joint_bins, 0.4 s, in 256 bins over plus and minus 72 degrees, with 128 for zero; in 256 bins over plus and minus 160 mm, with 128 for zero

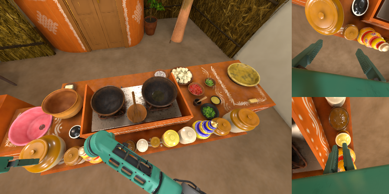R joints -51 -4 54 50 137 124 94, 324 159 184, 0 -1 -100, -100 -6 0, 14. L joints 43 -33 88 61 112 157 70, 310 520 335, 0 0 -100, 1 -100 0, 104. Torso joints 438. Base. Camera 264 -11 862, 46 -8 -88, -17 -99 0

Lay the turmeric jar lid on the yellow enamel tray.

124 138 116 123 135 116 144 98 128 128 128 128 128 128 128 255 128 128 128 128
